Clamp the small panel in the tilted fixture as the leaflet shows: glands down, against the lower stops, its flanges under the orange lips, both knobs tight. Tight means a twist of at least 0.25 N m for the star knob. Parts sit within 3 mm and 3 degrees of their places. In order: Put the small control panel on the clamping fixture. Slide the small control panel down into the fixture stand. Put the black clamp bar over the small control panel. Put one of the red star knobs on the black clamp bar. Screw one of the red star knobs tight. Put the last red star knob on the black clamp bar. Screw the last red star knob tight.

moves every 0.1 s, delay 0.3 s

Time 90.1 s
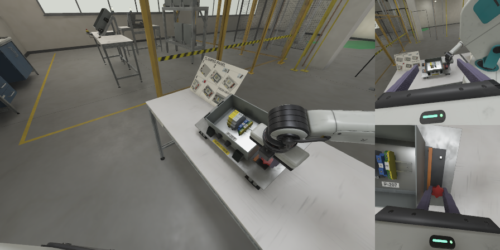C543 R574604313535590524546506412034e617527268 L453492271583529548551497414128e365540246

R500500501520547513500
R500500501520546513500e502506498
R500500501520546512500
R500500501520547512500
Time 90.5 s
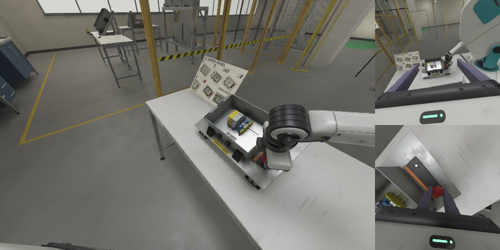C543 R574604313535591524474534410034e618530267 L453492271583529548551497414128e365540246

R500500501520547513500
R500500501520547512500
R500500501519547512500e502506499
R500500501519547513500
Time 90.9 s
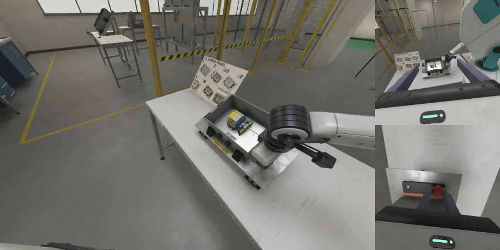C543 R574604313535591524418542462034e619533267 L453492271583529548551497414128e365540246

R500500501519547512500
R500500501519547512500
R500500501520547513500
R500500501520547513500e501509498
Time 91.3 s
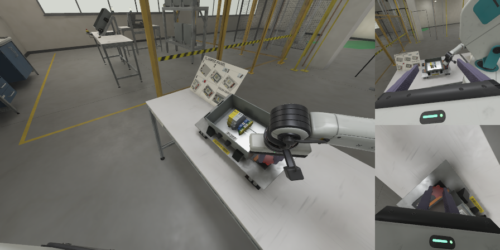C543 R574603313535591524410524537034e619537267 L453492271583529548551497414128e365540245

R500500501518544512513
R500500501512527507500
R500500501505509502500
hold
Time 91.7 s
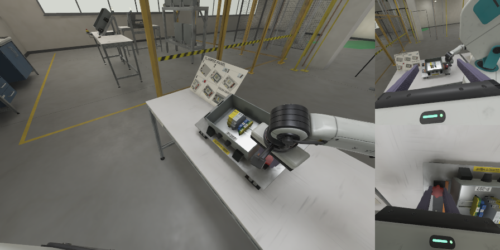C543 R574604313535591525457492590034e619542267 L453492271583529548551497414128e365540246

hold
hold
hold
hold
